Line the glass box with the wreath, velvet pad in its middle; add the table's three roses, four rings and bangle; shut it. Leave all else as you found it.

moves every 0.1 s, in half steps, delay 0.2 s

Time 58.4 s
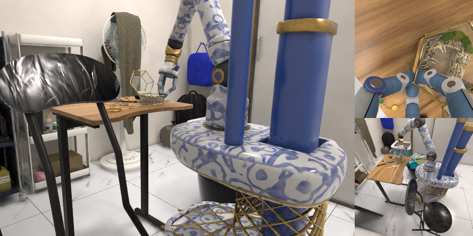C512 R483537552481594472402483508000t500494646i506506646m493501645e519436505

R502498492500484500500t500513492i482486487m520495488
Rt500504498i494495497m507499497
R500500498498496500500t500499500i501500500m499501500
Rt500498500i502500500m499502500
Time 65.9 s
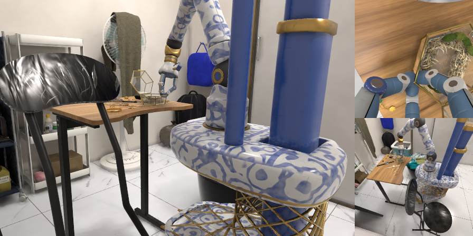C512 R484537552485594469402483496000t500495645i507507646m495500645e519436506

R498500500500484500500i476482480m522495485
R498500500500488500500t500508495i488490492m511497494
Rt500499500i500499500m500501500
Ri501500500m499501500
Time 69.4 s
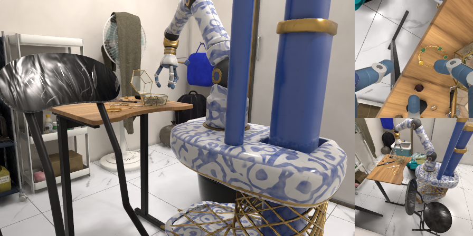C512 R484528579494598482445482419062t500461647i534520647m466519647e516444518

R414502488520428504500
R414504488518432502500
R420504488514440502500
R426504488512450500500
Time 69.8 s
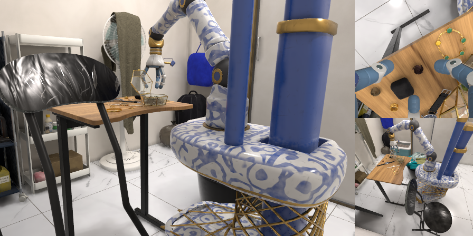C512 R467529579499600493493493400062t500461647i534520647m466519647e511446517

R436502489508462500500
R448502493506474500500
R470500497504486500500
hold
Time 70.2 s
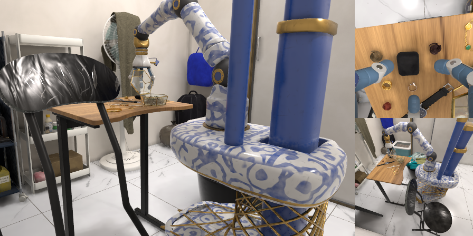C512 R453530577500600499523499403062t500461647i534520647m466519647e505449517

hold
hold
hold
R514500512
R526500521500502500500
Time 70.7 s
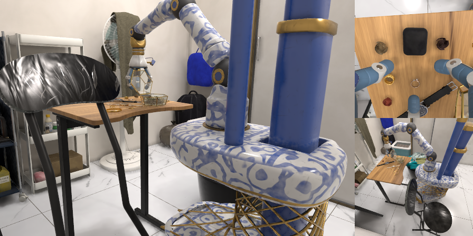C512 R452530576500600500525500403062t500461647i534520647m466519647e504449517

R533500527
R529500523500502500500
R518500516
R508498506500502500500
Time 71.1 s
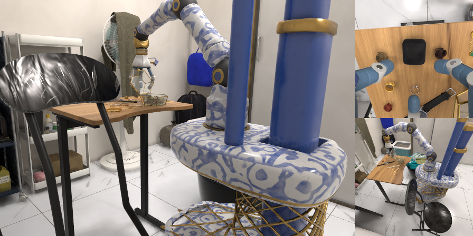C512 R457530581500600500524500403062t500461647i534520647m466519647e507449519

hold
hold
R498518500
R498536498
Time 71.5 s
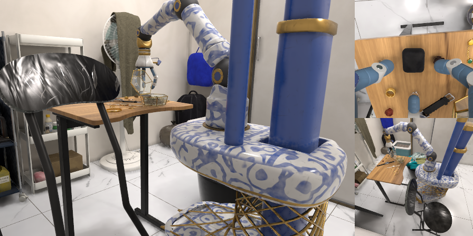C512 R458530582500600500523500403062t500461647i534520647m466519647e507449519

R498544498e488508502
R500540498500502500500
R500534500
R502524500
